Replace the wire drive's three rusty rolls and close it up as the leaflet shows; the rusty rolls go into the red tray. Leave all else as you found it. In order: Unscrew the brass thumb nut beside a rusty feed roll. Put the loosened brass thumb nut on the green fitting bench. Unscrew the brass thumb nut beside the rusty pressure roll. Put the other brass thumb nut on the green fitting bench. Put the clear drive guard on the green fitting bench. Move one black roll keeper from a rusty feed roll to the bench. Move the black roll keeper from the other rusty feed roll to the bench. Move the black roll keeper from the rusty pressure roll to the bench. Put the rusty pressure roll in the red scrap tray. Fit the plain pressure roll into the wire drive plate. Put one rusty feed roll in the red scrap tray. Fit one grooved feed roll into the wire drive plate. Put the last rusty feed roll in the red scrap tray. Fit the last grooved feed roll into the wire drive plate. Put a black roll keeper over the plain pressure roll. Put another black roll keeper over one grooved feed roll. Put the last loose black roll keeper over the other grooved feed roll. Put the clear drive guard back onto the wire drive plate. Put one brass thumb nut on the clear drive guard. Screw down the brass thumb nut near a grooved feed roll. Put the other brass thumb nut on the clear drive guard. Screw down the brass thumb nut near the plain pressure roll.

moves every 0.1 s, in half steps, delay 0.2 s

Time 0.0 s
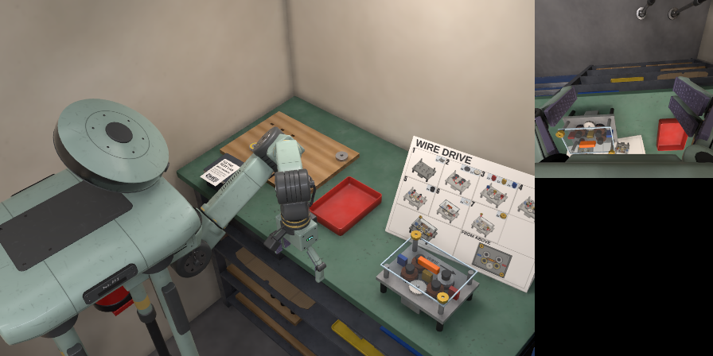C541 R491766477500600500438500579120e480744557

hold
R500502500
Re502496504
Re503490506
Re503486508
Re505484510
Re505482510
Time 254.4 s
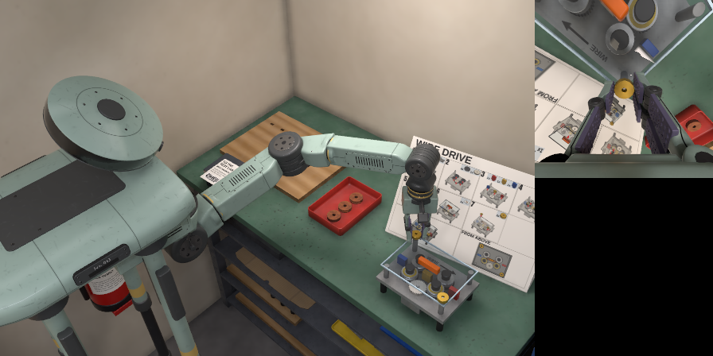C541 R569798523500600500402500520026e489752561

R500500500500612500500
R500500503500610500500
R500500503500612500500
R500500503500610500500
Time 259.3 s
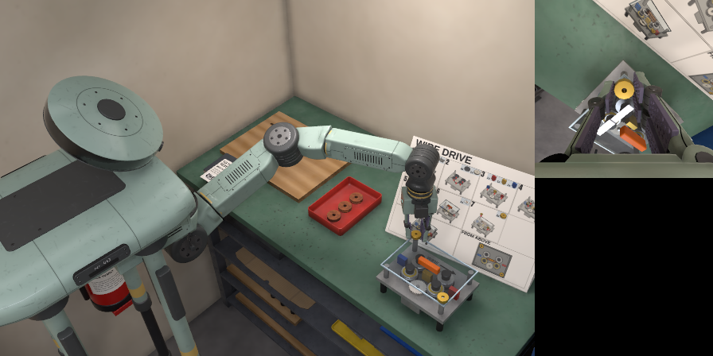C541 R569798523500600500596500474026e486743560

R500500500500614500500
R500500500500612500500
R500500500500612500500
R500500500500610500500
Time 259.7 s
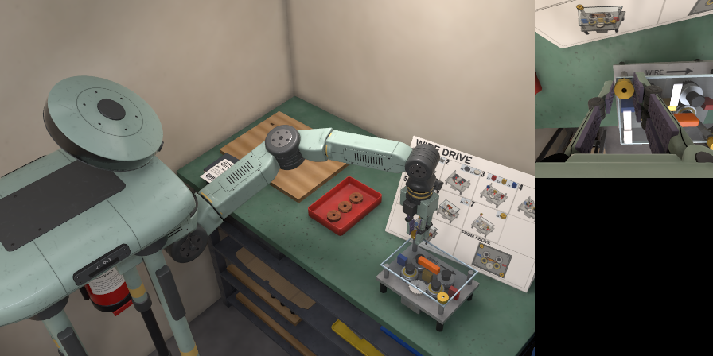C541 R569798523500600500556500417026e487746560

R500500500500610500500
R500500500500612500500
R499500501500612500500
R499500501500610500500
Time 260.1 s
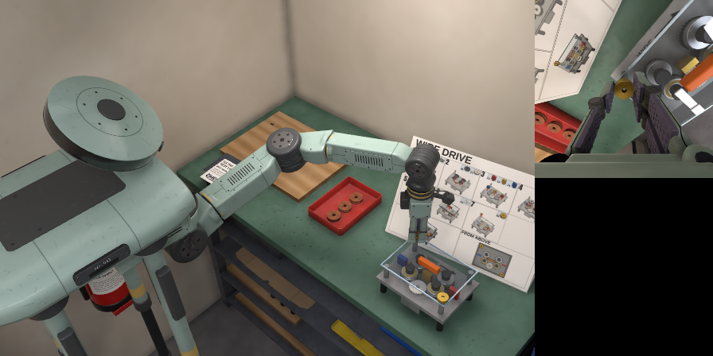C541 R569798523500600500477500403026e488748561

R499500501500610500500
R499500501500610500500
R499500501500610500500
R499500501500614500500
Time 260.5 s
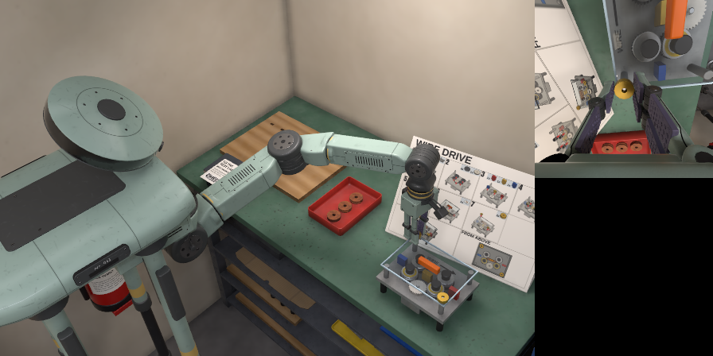C541 R569798523500600500413500451026e488751561

R499500501500614500500
R500500503500610500500
R500500503501612499500
R500500503501610499500
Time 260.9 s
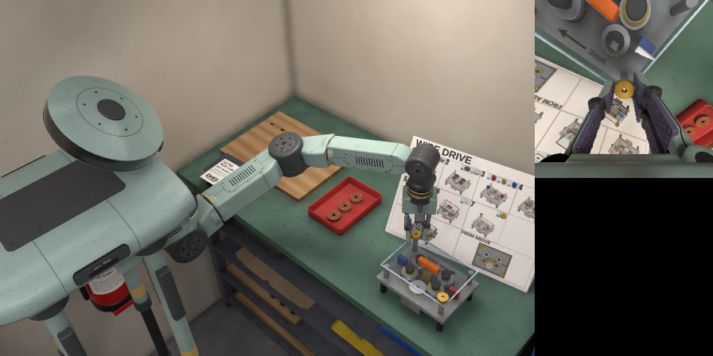C541 R569798523500600499408500540026e489753561

R500500503500610500500
R500500503500612500500
R501500501500612500500
R501500501501604499500
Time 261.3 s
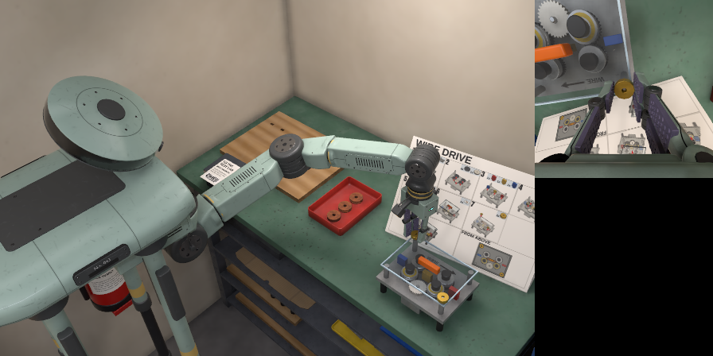C541 R569798523500600500456500590026e489754561

R501500501501566499500
R501500501500526500500
hold
hold
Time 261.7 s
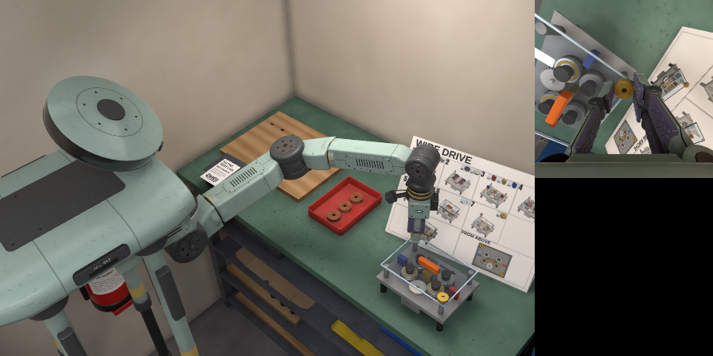C541 R569798523500600500523500597026e489755561

R501500501499496499515
R501500501500488500510
R501500501500454500500
R500500497500416500500
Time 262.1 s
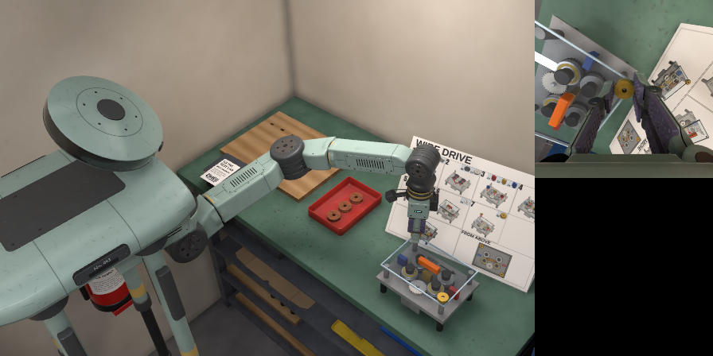C541 R569798523500600500525500597028e489755561

R499498499500396500500
R500498500500392500500
R501500501500396500500
R500502500500396500500
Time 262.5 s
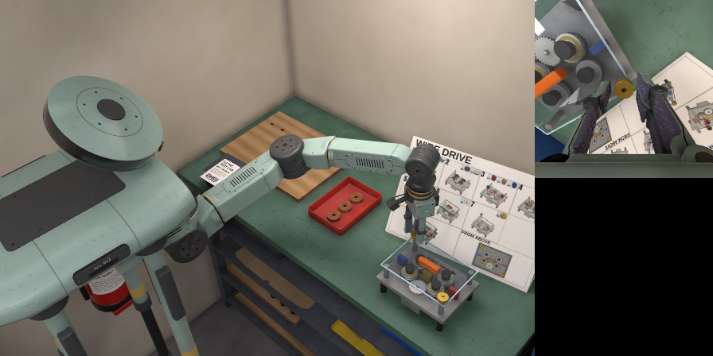C541 R569798523500600500473500596036e489754561

R500500500500396500500
R500500500500394500500
R500500500500394500500
R500500500500394500500
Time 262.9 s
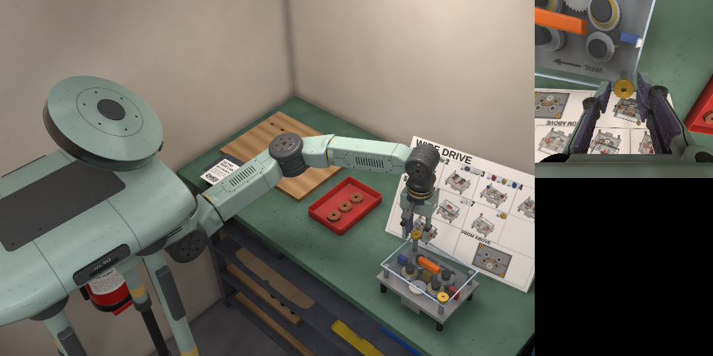C541 R569798523500600500414500550036e489753561

R500498500500392500500
R500500500500392500500
R501500501500394500500e500498500
R500500500500394500500
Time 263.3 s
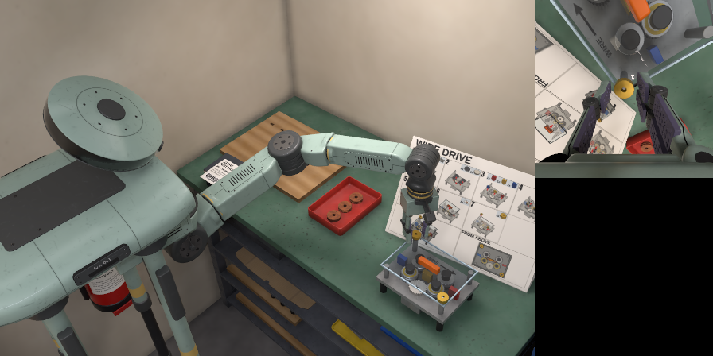C541 R569798523500600500403500475036e488751561

R500500500500392500500
R499500501500394500500
R499500501500394500500
R500500500500396500500
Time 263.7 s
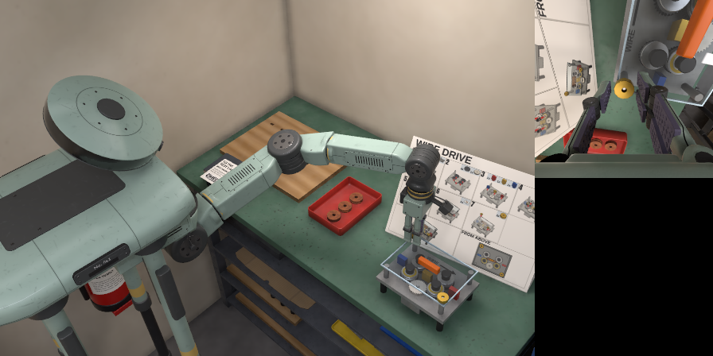C541 R569798523500600500449500414036e488750561

R500500500500394500500
R500500500500394500500
R500500500500396500500
R500498500500394500500
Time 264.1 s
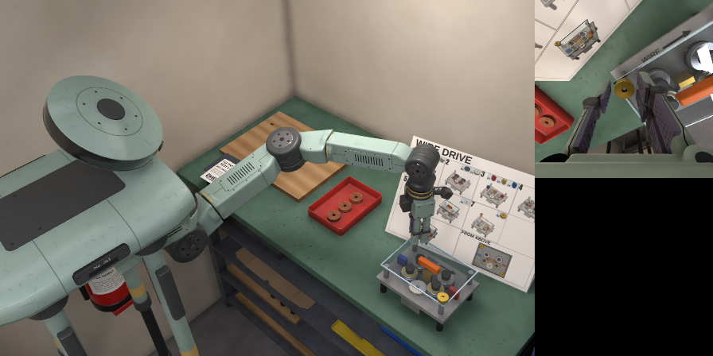C541 R569798523500600500525500403036e487747561

R500500500500394500500
R500500500500394500500
R499500499500394500500
R499500499500394500500
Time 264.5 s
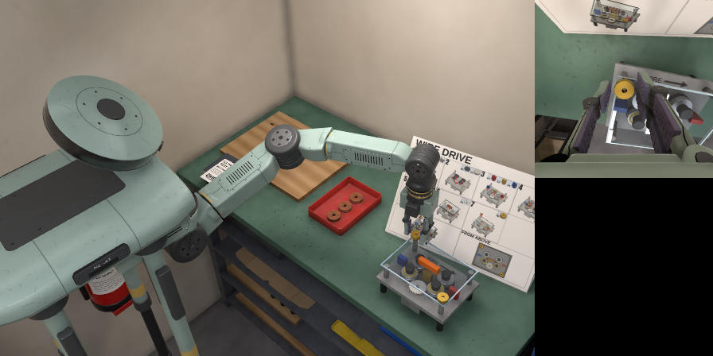C541 R569798523500600500585500448036e487745560

R500500500500394500500
R500498500500400500482
R500500500500438500500
R501500499500488500500
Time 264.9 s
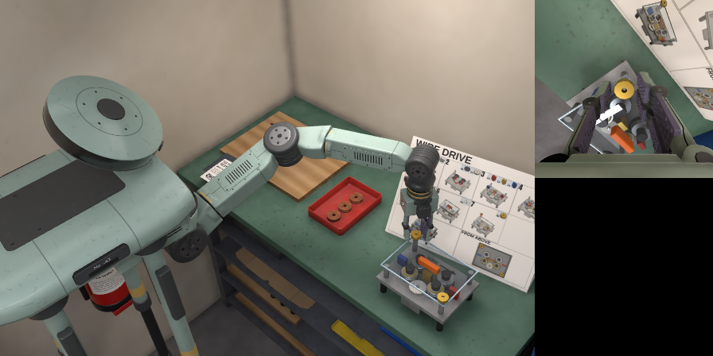C541 R569798523500600500597500523036e486741559

R500500500500542500500
R500500500500584500500
R500500500500602500500
R500500500499606501500
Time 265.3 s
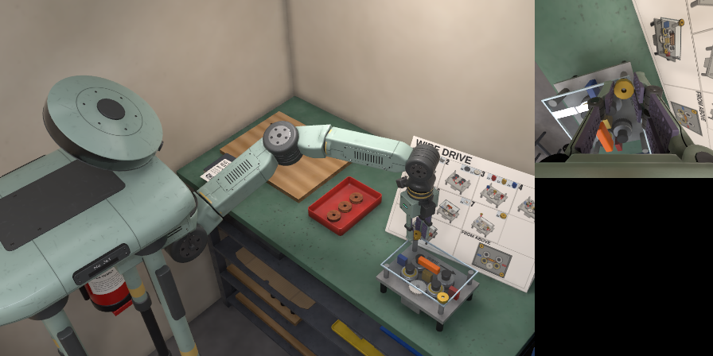C541 R569798523500600500593500537027e486741559

R500500500499606501500
R500500500500606500500
R500500500500606500500
R500500500500606500500
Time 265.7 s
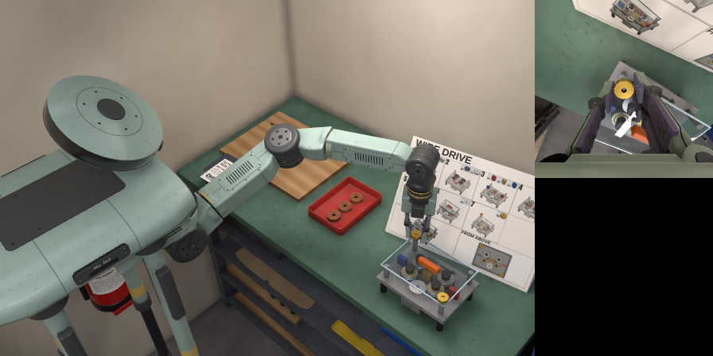C541 R569798523500600500593500462026e487744560

R500500500500604500500
R500500500500602500500
R499500501499606501500
R499500501499604501500
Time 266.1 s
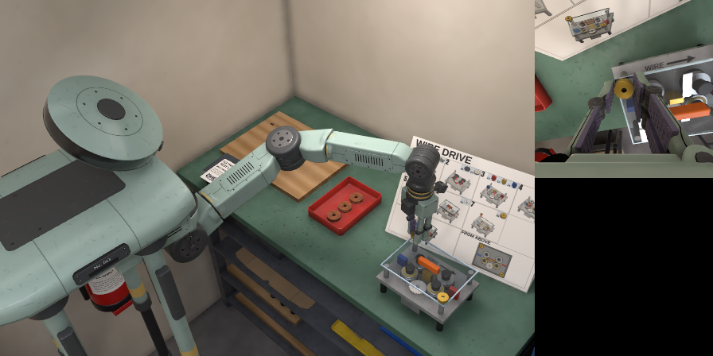C541 R569798523500600500540500408026e487747560

R499500501500604500500
R499500501500604500500
R499500501500604500500
R499500501500604500500
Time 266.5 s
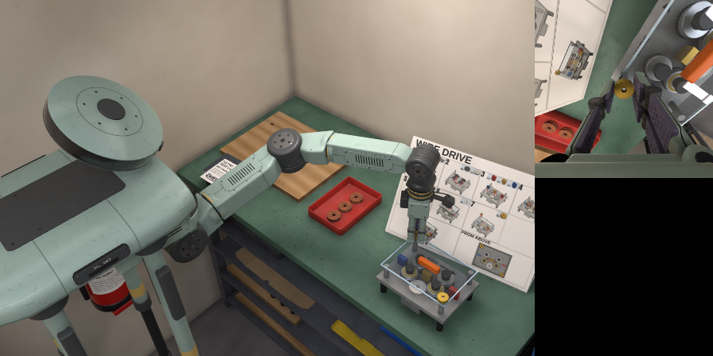C541 R569798523500600500464500407026e488749561

R499500501500608500500
R499500501500606500500
R500500503500604500500
R500500503500604500500
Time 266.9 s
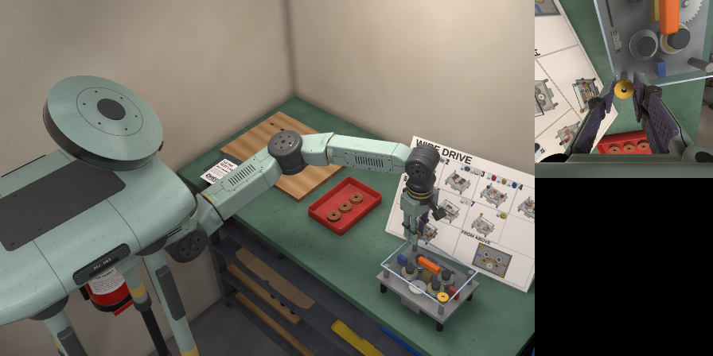C541 R569798523500600500409500458026e488751561

R500500503500606500500
R500500503500606500500
R501500501501604499500
R501500501501602499500
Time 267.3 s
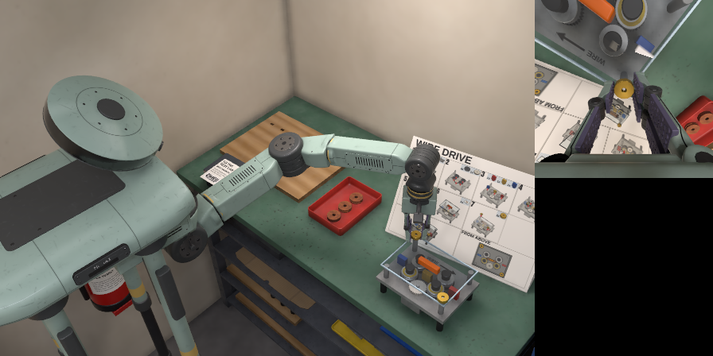C541 R569798523500600499406500534026e489753561

R501500501500588500500
R501500501500570500500
R501500501500552500500
R501500501501538499500
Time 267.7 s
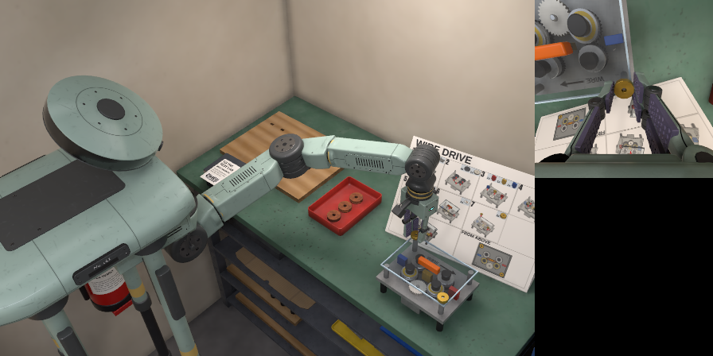C541 R569798523500600500451500587026e489754561

R501500501501522499500
hold
hold
R501500501500502500514
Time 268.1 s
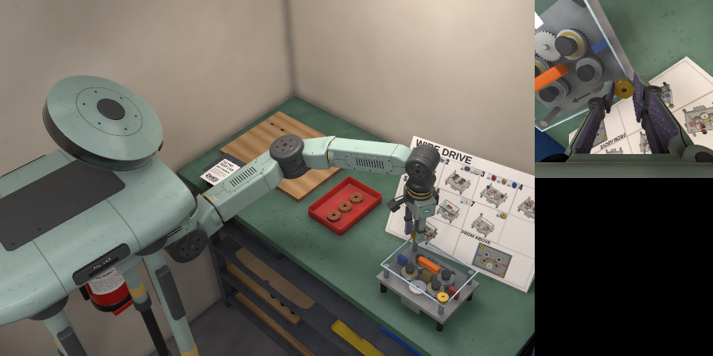C541 R569798523500600500477500597026e489755561

hold
hold
hold
hold
